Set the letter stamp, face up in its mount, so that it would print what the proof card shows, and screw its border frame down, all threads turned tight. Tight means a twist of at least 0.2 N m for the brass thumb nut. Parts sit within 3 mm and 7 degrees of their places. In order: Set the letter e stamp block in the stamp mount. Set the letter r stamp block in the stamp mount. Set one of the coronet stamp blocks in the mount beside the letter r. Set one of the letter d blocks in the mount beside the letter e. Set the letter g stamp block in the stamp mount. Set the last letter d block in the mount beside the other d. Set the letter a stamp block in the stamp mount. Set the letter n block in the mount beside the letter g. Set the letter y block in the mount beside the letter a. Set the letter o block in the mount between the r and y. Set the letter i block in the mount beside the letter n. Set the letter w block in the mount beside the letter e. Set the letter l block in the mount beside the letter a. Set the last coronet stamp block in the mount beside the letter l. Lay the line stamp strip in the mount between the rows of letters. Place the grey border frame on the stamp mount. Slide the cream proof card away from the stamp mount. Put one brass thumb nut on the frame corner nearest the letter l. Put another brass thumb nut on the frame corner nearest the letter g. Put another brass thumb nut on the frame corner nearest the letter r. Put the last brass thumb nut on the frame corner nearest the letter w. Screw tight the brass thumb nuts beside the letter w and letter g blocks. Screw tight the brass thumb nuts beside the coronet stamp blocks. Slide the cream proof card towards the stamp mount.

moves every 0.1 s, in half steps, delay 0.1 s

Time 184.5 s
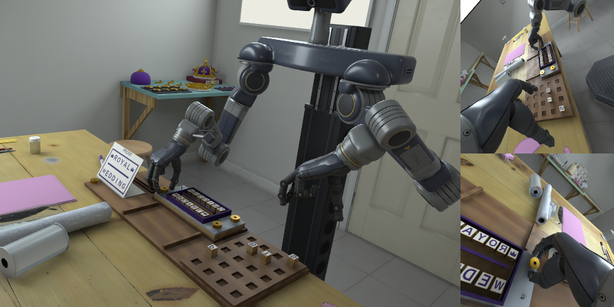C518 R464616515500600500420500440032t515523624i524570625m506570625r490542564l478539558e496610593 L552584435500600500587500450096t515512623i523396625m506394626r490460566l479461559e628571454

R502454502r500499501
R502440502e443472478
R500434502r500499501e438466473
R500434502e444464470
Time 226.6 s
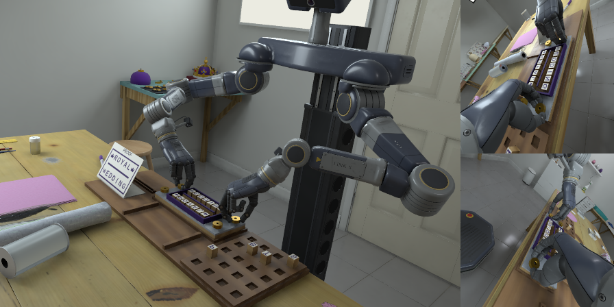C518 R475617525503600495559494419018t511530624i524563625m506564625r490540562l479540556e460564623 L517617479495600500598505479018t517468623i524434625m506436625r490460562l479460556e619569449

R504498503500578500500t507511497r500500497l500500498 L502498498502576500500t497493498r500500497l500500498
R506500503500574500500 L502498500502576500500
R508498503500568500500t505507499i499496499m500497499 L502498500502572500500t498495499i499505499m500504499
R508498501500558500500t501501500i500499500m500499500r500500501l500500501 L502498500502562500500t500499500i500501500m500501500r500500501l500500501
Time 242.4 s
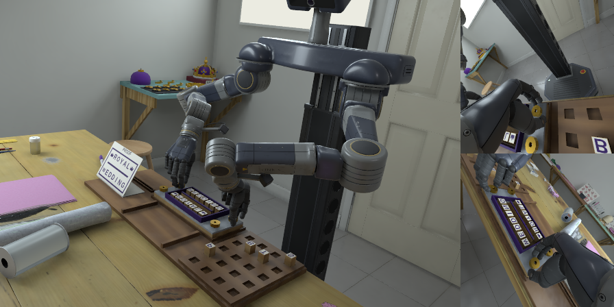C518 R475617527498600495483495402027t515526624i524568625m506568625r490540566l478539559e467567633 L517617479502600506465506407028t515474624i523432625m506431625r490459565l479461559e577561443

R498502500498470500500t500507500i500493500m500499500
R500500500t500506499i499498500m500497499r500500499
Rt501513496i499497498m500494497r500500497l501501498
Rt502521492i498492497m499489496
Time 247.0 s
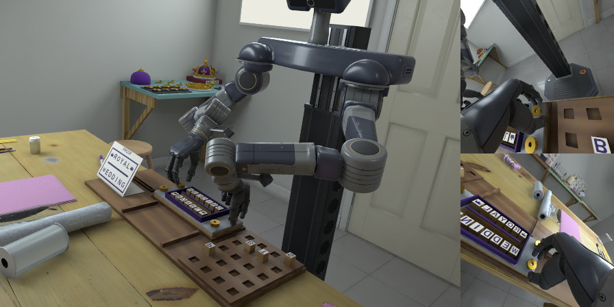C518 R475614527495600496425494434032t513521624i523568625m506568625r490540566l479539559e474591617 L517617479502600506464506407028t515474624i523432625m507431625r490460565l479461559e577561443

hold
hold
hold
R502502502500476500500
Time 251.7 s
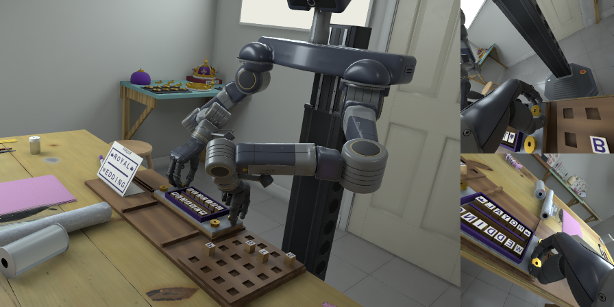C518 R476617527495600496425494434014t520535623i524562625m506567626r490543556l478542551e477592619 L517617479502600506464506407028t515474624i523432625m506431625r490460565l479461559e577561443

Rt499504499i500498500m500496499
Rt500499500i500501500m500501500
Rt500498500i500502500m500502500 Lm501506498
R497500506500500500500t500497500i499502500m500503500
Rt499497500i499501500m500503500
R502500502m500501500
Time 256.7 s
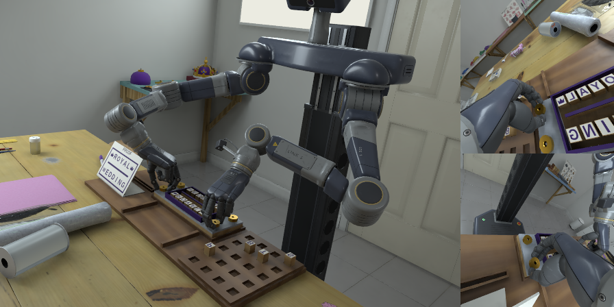C518 R463617517506600500599494492021t515529625i524564626m506565625r490540566l478539559e453563590 L503617471496600496571506570021t515472624i524435625m506436625r490460566l479461560e593584452

R501500504500600500500t502511497i499495498m500496498r500500497e518528609 L504500501502600500500t501492498i499506499l501500497e585434464
R502498502498594500500l501500497 L504498501502594500500t501491498m500503499r500500497
R502498502498580500500i499494498m500494498r500500497 L504498499502580502500t500492498i499506499m500504499r500500497l501499497
R502498502500574500500r500500497l500500498e523506567 L502498498502574502500i499507498m500504498r500500497
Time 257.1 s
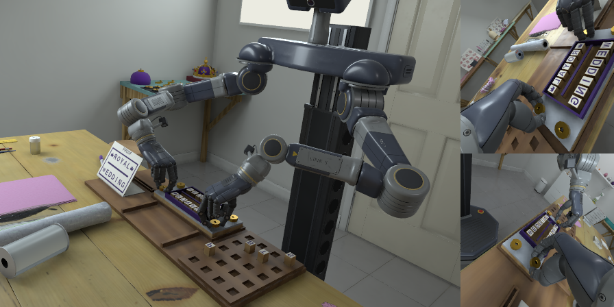C518 R463617517504600496572494431018t515531624i524563625m506565625r490540563l479539557e457568611 L504617471495600499599505509019t516470624i524436626m506436625r490460563l479461557e607569445

R504498503500572502500l500500498 L503498496502572500500r500500497l500500498
R504498503500572502500r500500497l500500498 L501498496500572500500t499493498m500504498r500500497l500500498
R504498503500572500500e520506540 L501498496500572500500l500500498
R504500503500574500500t503509498r500501497l500501498e524524526 L498496498502574502500r500499497l500499498e458536507
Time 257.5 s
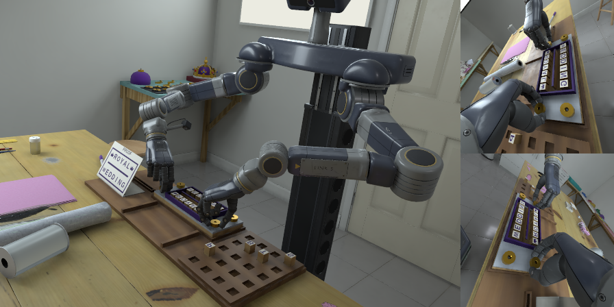C518 R463617517501600495525494403018t515531624i524563625m506565625r490540560l479539554e461568622 L504617471495600502590505457019t516469624i524435626m506436625r490460559l479461554e604562442

R502500502500576500500 L500498498502578500500
R502498502500578500500 L502498500500580500500
R504500503502586502500r499501498l500501498 L500498500500588500500r499499499l500499499
R502498500502598502500 L500498500500598498500
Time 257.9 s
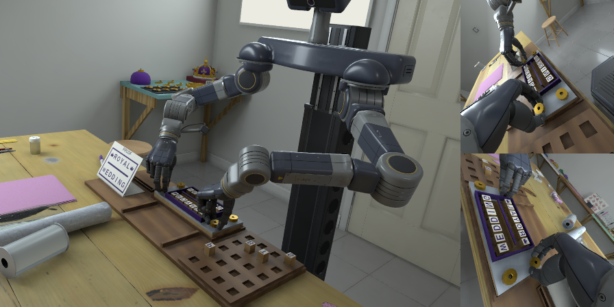C518 R463617517499600494469494405018t516531624i524564625m506565625r490541557l479540552e467579622 L504617470497600505551506414019t516469624i524435626m506436625r490459557l479460552e589567443

R502498500500598502500t501505499i499496499m500496499r500501500l500500499 L500498500500598498500t499496499i500504499m500502499r500499499
R502498500500586502500t500501500i500499500m500499500r501499501l500499501 L500498500500584500500t500499500i500501500m500501500r501501500l500501501e400472515
R502498502502550502500t500499500i500502500m500502500 L500496500500546500500t500501500i500499500m500499500
R501498504502490500500t500498500i500503500m500503500 L502498500500488500500t500503500i500497500m500497500
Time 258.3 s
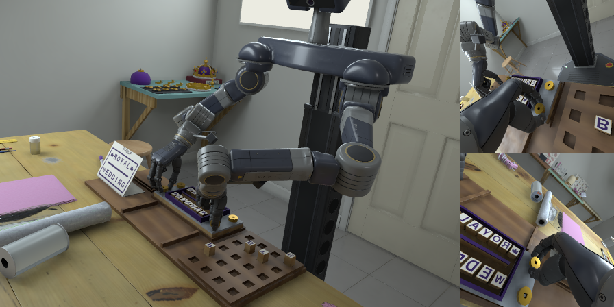C518 R464617517495600495418493444020t515529624i524564626m506565626r491541557l478540552e471591607 L503617470501600506489506401020t516470624i524435626m506435625r491459557l478459552e571562446

R499500504504440501500t500498500i500503500m500503500 L506498501498440500500
R501500504504410501500m500502500e481438578 L506498503498412500500e596524486
R501502504502402500500 L504498503500404500500
R499502504500408500500t500499500i500501500r500499502l501499502 L502500502502410500500i499499500r500500501e594516498
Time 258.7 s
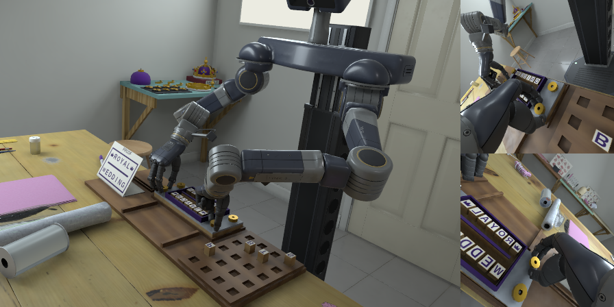C518 R464617517497600496452495412025t515527624i524567626m506568625r491541557l478540552e467579621 L504617470498600505535505406025t516473624i524432626m506432625r491459557l478460552e589567444

R498500502498418500500 L502500502502418502500
R496500501500422498500t500498500l501499502 L504500501500422500500i500499500
R496500501500422498500r499500502l500500502 L504500503500424500500
R498498500498422500500l500500502 L503500505500424500500t500501500r499500503l500500502e541504507
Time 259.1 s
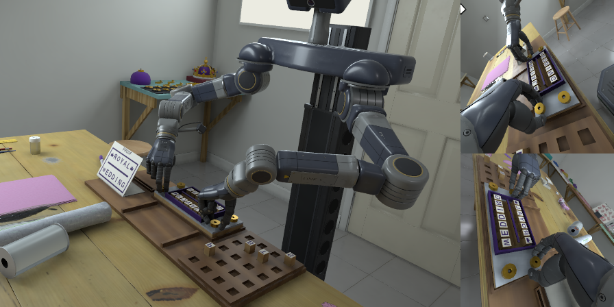C518 R463617517501600495519495402027t516526624i524568626m506568625r491540560l479539554e461567622 L504617470495600503587505450026t516473624i524431626m506432625r491459558l478460553e604568444

R500498500498422500500r500500502 L503498505500424500500r499501504e528524515
R500498500500422500500r500500502l500500502 L501498504500424500500t500502501i500501500l501501505
R500498498500422500500i499500500r500501503 L500498502500422500500r500501503
R500498498500418498500r500500502l500500502 L500500502498418500500r500500502l501501504
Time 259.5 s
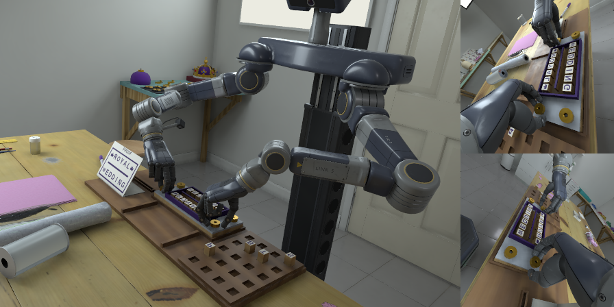C518 R463617517503600495564494424027t516526624i524568626m506568625r490540562l479539557e457567610 L504617471495600500600505498027t515474624i524431626m506432625r490460562l478461556e607574448

R500500500500406500500r500500502e473478398 L500500502498406500500r500500502
R500500498500400500500t499505500i500494500m500495500r500500503l501500502 L500498502498398500500t500494500i500506500m500504501r500499503
R500500498502410500500 L500498500498406500500
R500498498502436500500t500505500m500495500e497476424 L502500500498434500500m500504500
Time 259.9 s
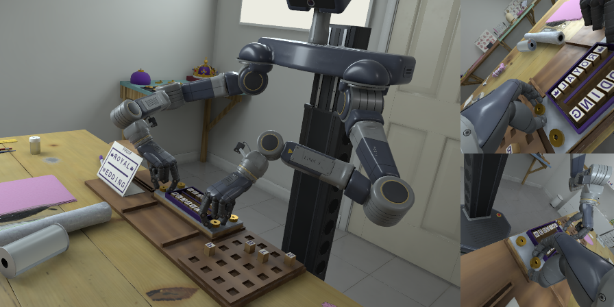C518 R463617517507600499598493483023t515528624i524565626m506566625r490540565l479539559e453563589 L503617471495600497578506563023t515472625i524435626m506434625r490460565l479461559e593588455

R500498502500494502500t500502499i500499499m500499499 L504502501498492500500t500497499m500501499
R501500504500550502500t500506498i499496498m500498498r500500498l500500499 L504502501498548498500t501492497i499503498m500502498r500500498l500499499
R503500507500586502500t501510497i499494498m500495498r500500497l500500497e508524593 L504500501498584498500t501488496i499505498m500503498r500500497l501500497e579454467
R501500504500602500500 L502500498500602498500i499506498m500504499
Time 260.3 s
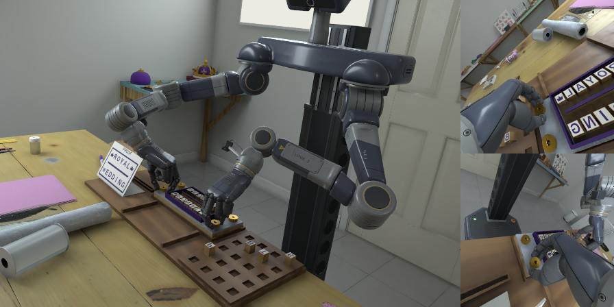C518 R463617517506600499597494476020t514530624i524564625m506565625r490540565l479539559e453564597 L504617471495600496582506557020t516470624i524436626m506435625r490460565l479461559e599585453

R502498502500596500500m500494498r500500497l501500497e524522599 L504500499500598500500i499507498m500505498r500500497l501500497
R502498502498584500500t503509498r500500497l501501498 L502500498502584500500r500500497
R502498502498580500500l501501498e524506573 L502500498502578500500l500500498
R502498502500580500500r500500497l500500498 L501500496502578500500m500505499r500500497l500500498
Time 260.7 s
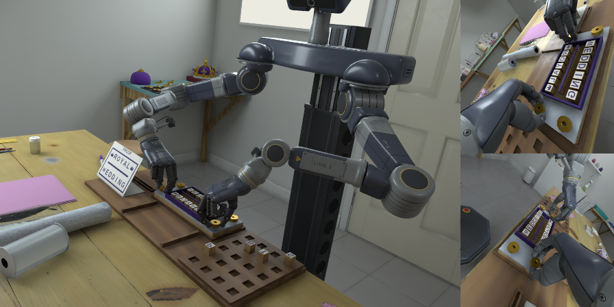C518 R463617517504600495560494420019t515530624i524564625m507565625r491540561l479540555e458568615 L504617471495600500600505493019t516469624i524436625m506435625r490460561l479461555e608570445

R501500504500578502500 L501498496500578500500
R504500503500578502500i499494498r499500497l500500498e526518539 L501498496500578502500r500499497l500499498
R504500503498578500500 L500498498502578502500
R504500503498578500500e527544509 L500498498502578500500
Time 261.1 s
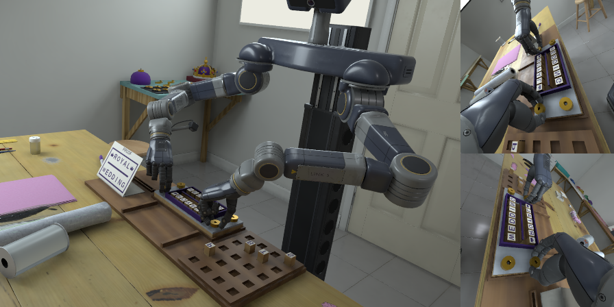C518 R463617517500600495506495400019t515531624i524564625m507565625r490540559l479540553e463570624 L504617470495600503579506440019t516469624i524436625m506435625r490459558l479460553e600567444

R504498501500580500500t501508498m499493498r500501498l500501499 L498498498500580500500r499499498l500499499
R502498500500590502500 L498500498500590500500
R502498500500600502500t501507498m500494498r500501499 L498500500500600500500t499492498i499507498m500504498e385476507
R502498500498594502500t500503499i499498499m500498499 L500498500500594498500t500497499i499503499m500502499r500500501
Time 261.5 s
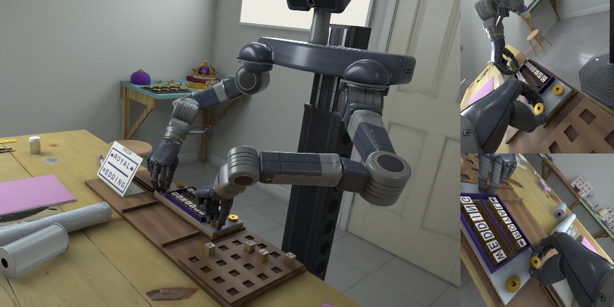C518 R463617517497600495446495416018t516531624i525564625m506565625r490541557l478541552e469585616 L504617470498600506528506404019t516469624i524435625m506435625r490458556l478459552e581565444

R502498500500580502500t499500500i500501500m501501500r500499501l500499501 L500498500500578498500t500501500i500499500m500499500l500501501
R502496502500550502500t500499500i500502500m500503500 L500498500500548500500t500502500i500498500m500498500
R502498502500520502500t500498500i500503500m500504500 Lt500503500i500497500m500497500
hold
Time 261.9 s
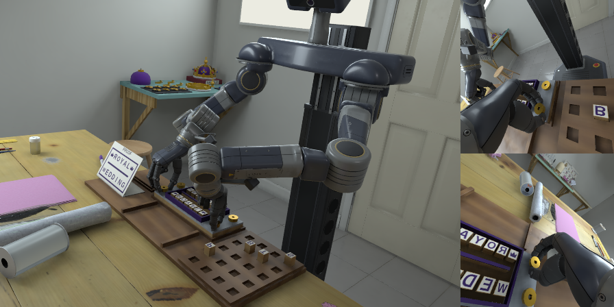C518 R463617517494600497413494452024t515528624i525567625m506567625r490540558l478540552e471592605 L503617470501600506480506402024t516471624i524433626m506432625r490459558l478460552e569562447

Rm500501500 L502498502
Rt500498500r500500502l501500502 L502498502500500500500r500501501l501500501
Rr500500504l500500503 Lt500501500r500502503l501501504
R502498500500488500500r500499503 L502500502500490500500t500502500r500501506l501501503e507494495
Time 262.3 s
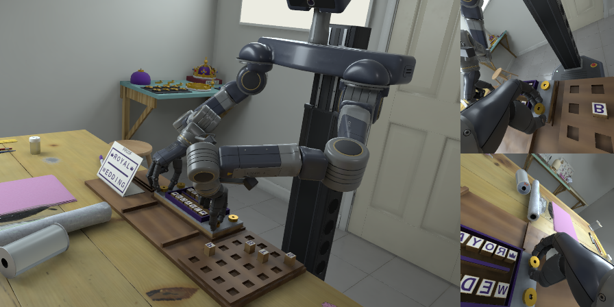C518 R463617517494600497413494452026t515527624i524568625m506569625r490540559l479540553e471592605 L503617470501600506480506402026t516473624i524432625m506431625r490459558l478460553e569562447

R502498498500462500500t500499500i499500500r500501504 L502500502500464500500
R502498498500434500500t500499500r500501504l500500502e487460567 L504500503500434500500t499501501l500500502
R502500500502412500500 L506498503500412500500r500500502
R501500504502402500500r500500502 L504498501498402500500r500500502l500500502e607526492
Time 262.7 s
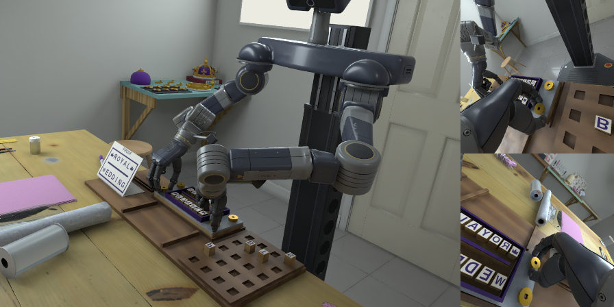C518 R464617517496600496435494424027t515526624i524568625m506569625r490540564l478540556e468584617 L504617470500600506515506401028t515475624i524432625m506432625r490460564l479461557e583565444

R499500504498408498500r500500501l501500502 L502500500500408502500r500500502l500500502
R497500504498418498500r500500501 L502502502500418502500e579510503
R496498501498422500500 L502500502500422500500
R496498501498422500500t499498501l500500501e480472484 L502500502500424500500
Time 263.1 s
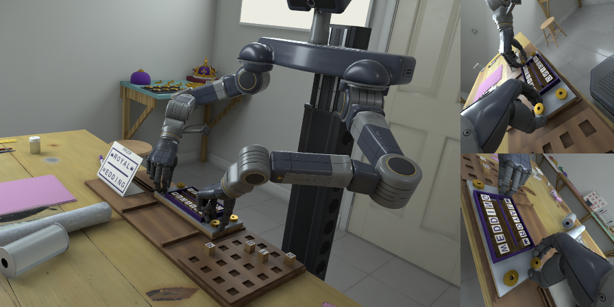C518 R464617517499600495496495400027t516526624i523568625m506569625r490540566l479540558e462568623 L504617470496600503573505432028t515474625i524432625m506432625r490460566l478461559e601567444

R498498500498422498500l500499501 L503500505500424500500e541504507
R500498498498422498500t499500500 L503498505500424500500l501500501e528526515
R500498498498424500500t500501500 L501498504500424500500
R500498500500424500500 L500500502500422500500
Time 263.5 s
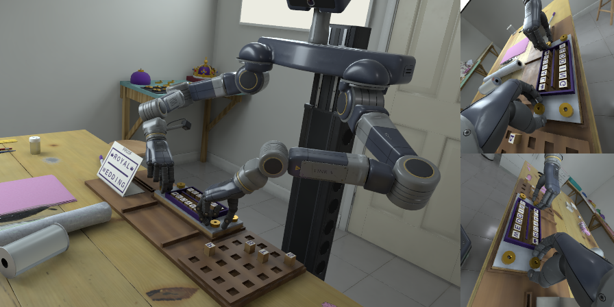C518 R463617517503600495551494414028t515525625i523568625m506568625r490540566l479539559e458567614 L504617471495600501598505483028t515474625i524432625m506432625r490460566l479461559e608571446

R502500500500420500500 L500500502500420500500
R500500500500406500500e474478402 L499498504500408502500t504499499
R500500498502398500500t500505500i500497501m500497501 L499498506500398502500t505496499i500505500m500504500
R500500498502408500500t500506500i500496501m500496501 L499498508500406500500
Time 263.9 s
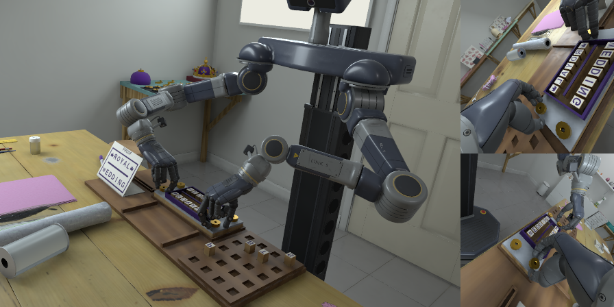C518 R463617517506600497593494464027t515526625i523568625m506567625r490540566l479539559e453564594 L504617470494600498589506546030t509477624i524432625m506432625r490460566l479461560e599585453

R500500500500432500500i500495500m500495500e495476420 L499500504498428498500t502500500i500506500m500505500
R502500500500488502500t500503499i500499499m500500499 L502502502498484498500t501500500i499501500m500501500
R504500503502544502500t500507497i500497498m500498498r500500498l500501499 L504502499498542498500t501495499i499502499m500501499r500500499l500500499e542480483
R503500505502582502500t501511496i499495498m500497498r500500497l501500497 L506500499498582498500t501490498i499504498m500503498r500500497l500500497
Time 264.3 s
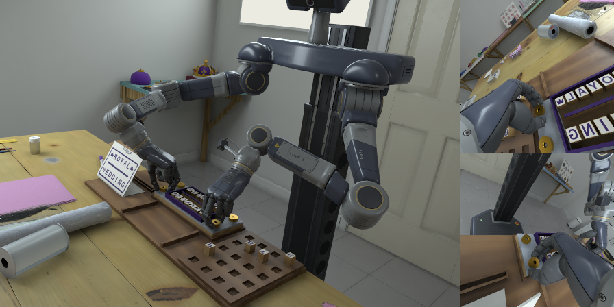C518 R463617516506600499599494492021t515528625i524565626m506564625r490540566l479539559e452562590 L503617471495600496571506570023t515474624i524437626m506436625r490460566l479461560e594587455

R503500505500600502500t502512497e518528609 L506500499500602498500t501489498m500504498l501500497e584436462
R504498503498596500500m500496499r500500497l501501497 L504500499500598500500i499506498m500504499r500500497
R504500503498586500500r500500497l501500497e524514583 L504500499502586502500t500493498i499507498r500500497l501499497
R504500503500580500500t504510497 L503500496502580500500t499493498
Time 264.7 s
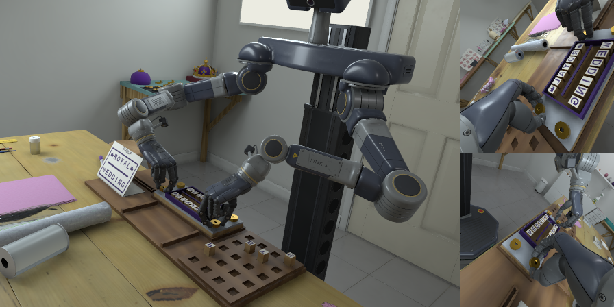C518 R463617517504600496572494431019t514530624i523564625m507564625r490540562l479540556e457567611 L504617471495600499599505508019t516470624i524436625m506436624r490460563l479461557e608573447

R504498503500578500500r500500497l500500498 L503500496502576500500r500500497
R504500503500578500500 L501498496500576500500m500505498r500500497l500500498
R506500501500578502500t503509498r500501497l500501498e522512538 L501498496500578500500
R506500501500576502500e525528522 L501498496502578500500r500499497l500500498
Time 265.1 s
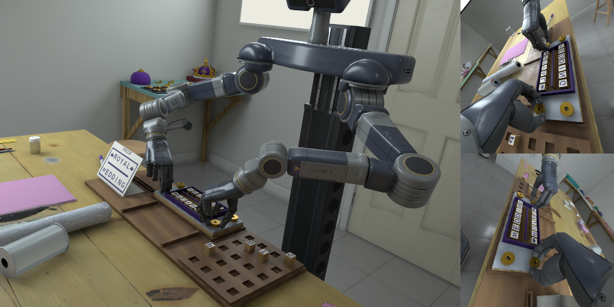C518 R463617517501600495521495402018t514531624i524565625m507564625r491540559l479540553e462568622 L504617471496600502588505453019t516470623i524436625m506436625r490460559l479460553e603566444

R506500501500576500500 L501498496502578500500
R506500501500578500500t503509498m499495498r499501499l500501499 L500498498502580500500
R506500499500588502500 L500500498500590500500r500499499l500499499
R506498499500600502500t503508498 L500500498500600500500t499494498i499507498m500503499e388476505
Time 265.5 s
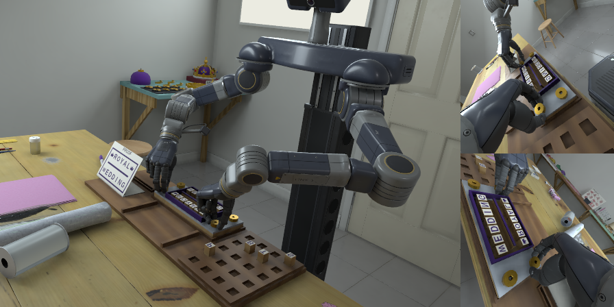C518 R463617517498600495464495407018t515531624i524565625m506564625r490541557l479541552e467579621 L504617471497600505547506412018t516470623i524436625m506437624r490459557l479460552e588566444

R504498499498596502500t501503499i500498499m500498499 L500500498500594500500t499497499i500503499m500501499
R504498499500580502500t500499500i500501500m501500500r501499500l500499500 L500498500500580500500t500501500i500499500m500499500r500501500l500501501
R504498499500532502500t500498500i500502500m501502500 L500498500500532500500t500502500i500498500m500499500
R502498500502474502500t500498500i500503500m500503500 L502498500500472498500t500502500i500498500m500498500e521504494
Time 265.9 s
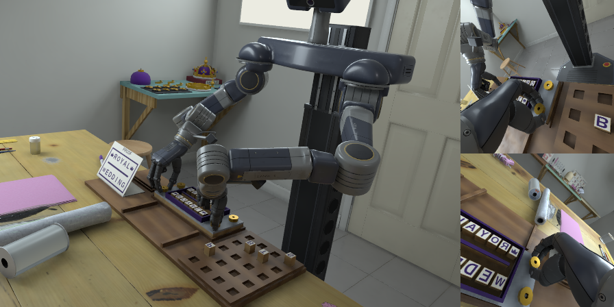C518 R464617517496600496417494445021t514530624i524566625m506565625r490541557l478541552e470590607 L503617470500600506487506401021t516471623i524435625m506435624r491459557l478460552e572563446

R502498502502428502500t500498500i500502500m500502500e484454568 L506498501500430500500m500499500
R502500502500404500500i500501500 L504498501500408500500
R499500504500404500500i500499500 L502498502500404500500e602520495
R497500504500414500500 L502500502500412500500
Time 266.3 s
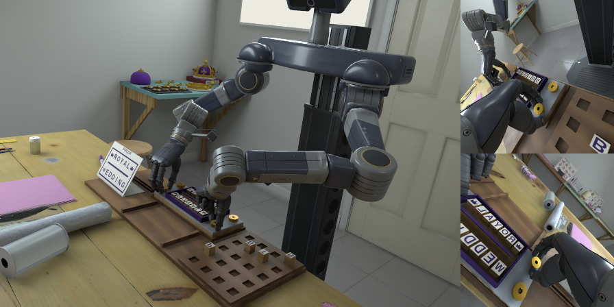C518 R464617517497600496457495410024t515528624i524568625m506568625r491541557l478540552e466577622 L504617470498600505540506409024t516472623i524433625m506433625r491460557l478460552e591567443

R496500501498420500500 L502502502500420500500
R496500501498422500500e474456496 L502502500500422500500e562494503
R496500499498422500500t499499500 L504500503500422500500
R498498500498422498500 L503498505500424500500e539510509
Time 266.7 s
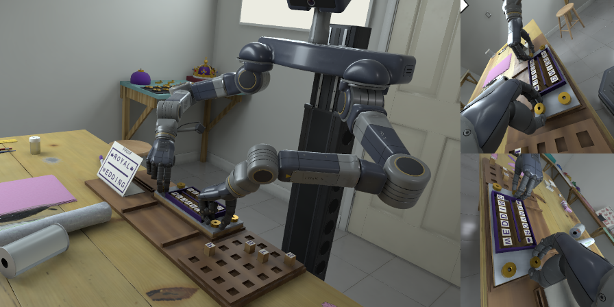C518 R463618517500600495516495401024t515528624i524567625m506568625r491541557l478540552e460567622 L504618470496600503585505448024t516472623i524433625m506434625r491460557l478460552e605566444

R500496500498422498500 L501498504500424500500e523536518
R500498498500422500500r500500501l501500501 L502498502500422500500
R500498498500422500500 L502498502498422502500
R500500498500416500500t500499500r500499502l500500502 L500500502498416500500
